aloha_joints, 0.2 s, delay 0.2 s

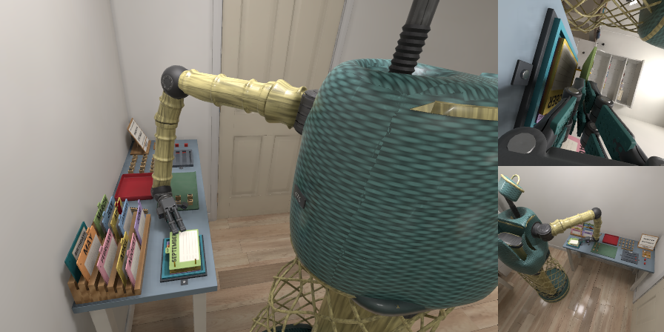R joints 96 40 4 90 29 -80 -78, 491 -339 864, -33 93 -17, 0 18 98, 3. Torso joints 825. Base. Camera 441 429 1596, -23 -84 -50, -97 21 8
[1.672, 0.701, 0.069, 1.574, 0.505, -1.395, -1.353, 0.02, 0.825, 0.000, 0.000, 0.000]

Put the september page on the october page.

[1.676, 0.699, 0.065, 1.580, 0.505, -1.376, -1.353, 0.16, 0.825, 0.000, 0.000, 0.000]
